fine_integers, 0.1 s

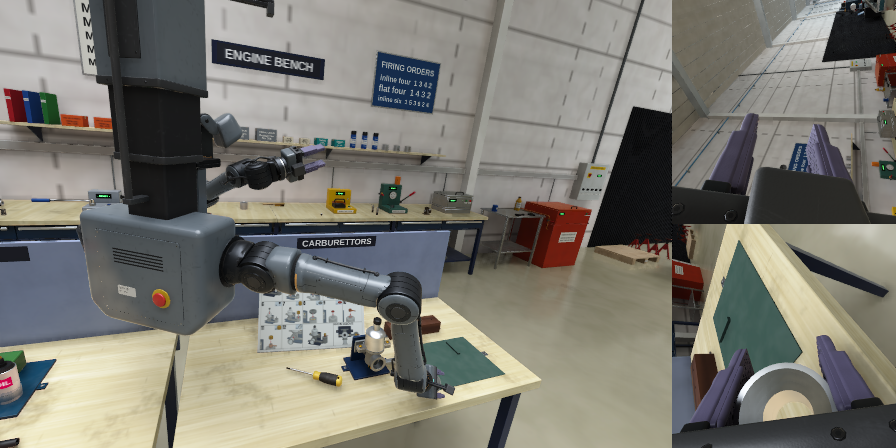R 311 -770 64, 65 -54 -54, -68 -9 -73, 57. L 345 -284 776, 66 -68 31, 45 3 -89, 46. Base. Camera -622 -562 841, 94 20 -27, 23 -97 9
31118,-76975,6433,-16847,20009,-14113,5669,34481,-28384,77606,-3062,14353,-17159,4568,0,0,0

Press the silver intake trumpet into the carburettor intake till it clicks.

30233,-70937,6106,-13679,19689,-12501,4670,34498,-28359,77628,-3091,14362,-17148,4568,16,-18,0
